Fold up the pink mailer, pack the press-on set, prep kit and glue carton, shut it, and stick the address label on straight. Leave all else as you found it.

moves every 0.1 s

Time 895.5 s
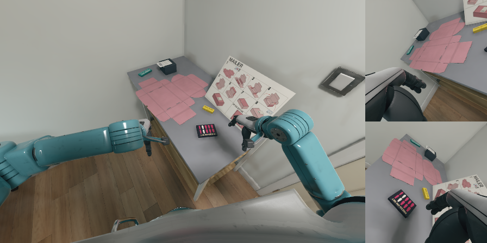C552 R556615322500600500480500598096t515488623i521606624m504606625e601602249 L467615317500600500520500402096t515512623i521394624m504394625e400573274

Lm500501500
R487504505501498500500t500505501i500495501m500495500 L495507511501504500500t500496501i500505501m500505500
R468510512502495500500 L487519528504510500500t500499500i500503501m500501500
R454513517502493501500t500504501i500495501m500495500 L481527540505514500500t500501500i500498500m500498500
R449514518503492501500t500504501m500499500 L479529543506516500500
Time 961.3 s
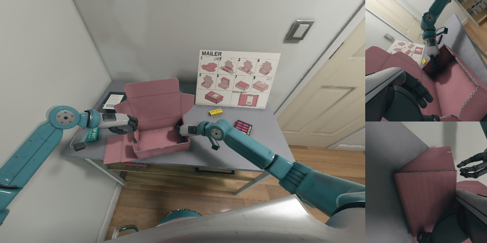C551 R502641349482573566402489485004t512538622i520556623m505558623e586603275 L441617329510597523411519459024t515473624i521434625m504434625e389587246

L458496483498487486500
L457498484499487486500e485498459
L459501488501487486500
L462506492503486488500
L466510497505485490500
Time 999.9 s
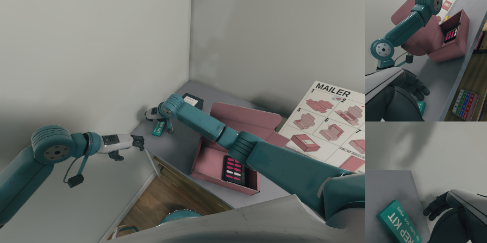C552 R470632355509593537403500524067t515506624i521588625m504588625e549593295 L453615303503599512415509447060t515491624i521416625m504416625e388591233

R499501500499500500500
hold
R499500501
hold
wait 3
R500499500
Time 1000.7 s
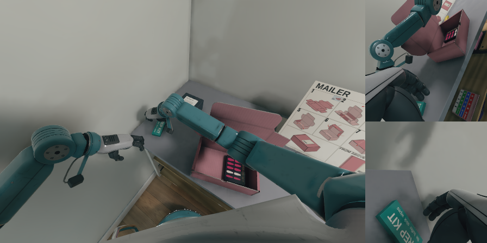C552 R470632355509593536403500524067t515506624i521588625m504588625e549592295 L453615303503599512415509447060t515491624i521416625m504416625e388591233

hold
R501499500501501500500
R501500500
R500501500500500500500
hold
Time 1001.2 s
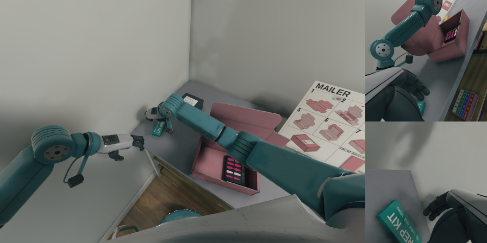C552 R470632355509593536403500525067t515506624i521588625m504588625e549593295 L453615303503599512415509447060t515491624i521416625m504416625e388591233

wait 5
R499499499
hold
R500500500
hold
hold
hold
hold
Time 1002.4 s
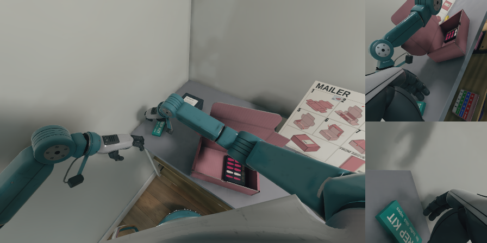C552 R470632355509593536403500525067t515506624i521588625m504588625e549593295 L453615303503599512415509447060t515491624i521416625m504416625e388591233

R500500500500499500500
hold
hold
R501513500t500501500i500499500
R501525500t500505500i500497500m500498500
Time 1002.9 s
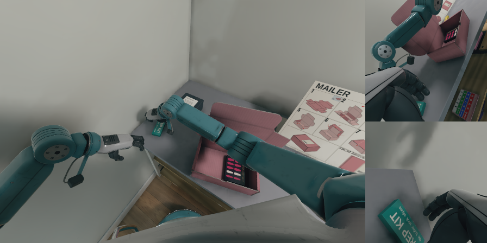C552 R470635355509593536403500524066t515506624i521587625m504588625e549593295 L453615303503599512415509447060t515491624i521416625m504416625e388591233

R500527500t500501500i500499500m500500501
R500521500500501500500m500499500
R500512500
R500504500500500500500
hold
Rt500503500i500497500m500497500
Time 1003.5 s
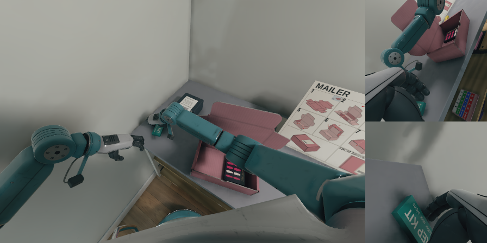C552 R470642355509593536403500524064t515507624i521586625m504587625e548594293 L453615303503599512415509448060t515491624i521416625m504416625e388591233

Rt500505500i500495500m500495500
hold
Rt500504500i501495500m500495500
Rt500504500i501495500m500495500
Rt500504500i501495500m500495500
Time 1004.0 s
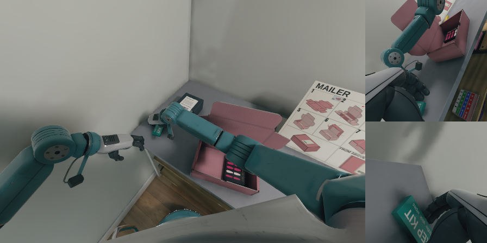C552 R470642355509593536403500524052t515513624i521582625m504580625e548594293 L453615303503599512415509447060t515491624i521416625m504416625e388591233

Rt500504500i500495500m500495500
Rt500504500i500495500m500495500
Rt500504500i500495500m500495500
Rt500499500i500495500m500499500
Ri500495500m500501500
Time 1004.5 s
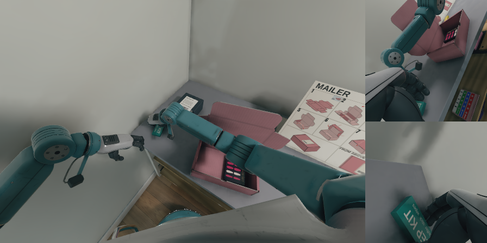C552 R470642355509593536403500524043t515517625i521576625m504574625e548594293 L453615303503599512415509447060t515491624i521416625m504416625e388591233

Ri500495500
Ri500495500
Ri500495500
Rt500503500i500498500m500499500
Rt500508499i500497499m500498499
Rt501512498i500494498m500496499
hold
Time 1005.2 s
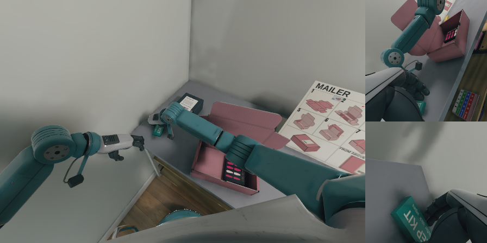C552 R470642355509593536403500524041t515518624i521574625m504574625e548594293 L453615303503599512415509447060t515491624i521416625m504416625e388591233

R500499500t501510499i500491499m500496500
R500490500
R500479500
R500466500t500509499i500494499m500498499
R500461500t500507499i500495499m500499499
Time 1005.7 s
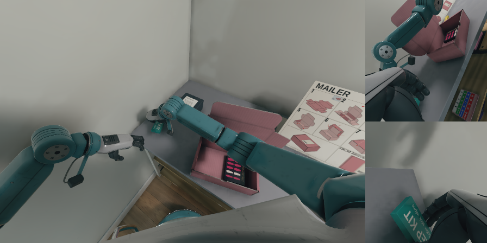C552 R470634355509593536403500524040t515517624i521572626m504573625e549593294 L453615303503599512415509448060t515491624i521416625m504416625e388591233

R500473500
Rt501507499
hold
hold
hold
R502483495499501500500t501509499i500494499m500498500
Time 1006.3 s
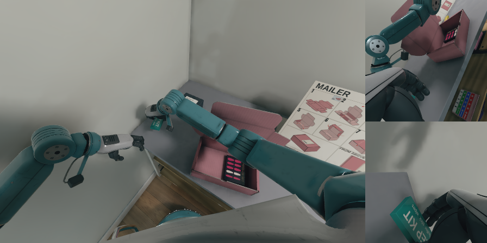C552 R470628355509593536403500524041t515517624i521573626m504573625e549592296 L453615303503599512415509447060t515491624i521416625m504416625e388591233

R507468488497501501500t501510499i500493499
R514471476494502502500t501511499m500497500
R521485466492504502500m500497499
R524493461491505503500e531507494
R525496459490504503500e533506494
